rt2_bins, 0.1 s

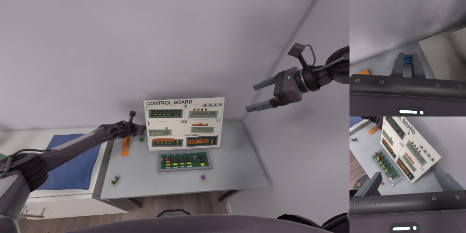R 466 -298 430, 39 52 -76, 83 -56 4, 110. L 651 169 31, 60 -30 -74, -45 -89 0, 15. Base. Camera 133 -5 746, 64 -4 -77, -6 -100 0

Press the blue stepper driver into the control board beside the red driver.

0 128 128 128 128 128 128 0 128 128 133 128 128 128 255 128 128 128
